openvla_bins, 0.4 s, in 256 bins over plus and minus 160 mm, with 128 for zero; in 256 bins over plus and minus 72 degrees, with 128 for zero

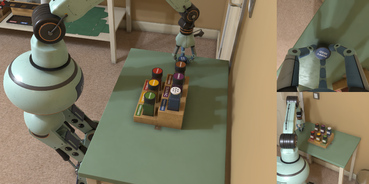R 217 -161 1562, 0 74 67, -2 67 -74, 39, tips 0 -27 146, 23 13 146, -25 15 146. Base. Camera 954, 0 -74 -67

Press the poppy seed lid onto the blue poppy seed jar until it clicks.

120 119 68 128 104 107 44 128 128 128 128 128 128 128 128 128 128 128 128
